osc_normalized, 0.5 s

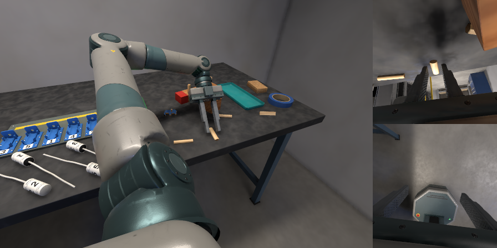R 517 79 987, 0 0 -100, 0 -100 0, 128. L 331 537 868, -5 -71 -70, 100 -7 0, 33. Camera 81 86 1272, 24 76 -60, 95 -31 0

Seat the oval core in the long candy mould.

[0.000, 0.000, 0.000, 0.000, 0.000, 0.000, -1.00, 0.003, -0.001, -0.002, -0.004, 0.003, -0.001, 1.00]
